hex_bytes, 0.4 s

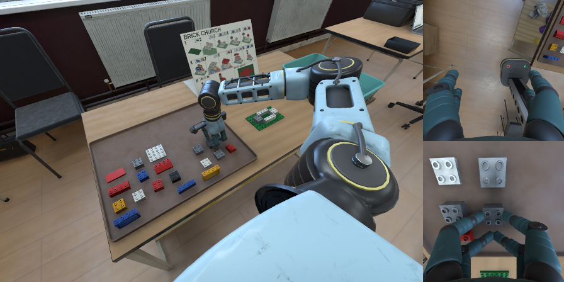R 14 530 449, 7 100 5, -54 0 84, 25, tips 18 -21 130, 19 20 130, -19 5 125, -19 -5 125. L -482 242 -65, 0 100 0, 72 0 70, 112, tips 19 66 131, 19 -66 131, -19 -66 131, -19 66 131. Head -44 50. Camera 556, 0 77 64, 100 0 0

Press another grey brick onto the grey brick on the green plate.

7E67F7717800800800EA17FE7E782480081E83780083D85A8007C385A800800800800800800000800800800800800800800800800800800800800800
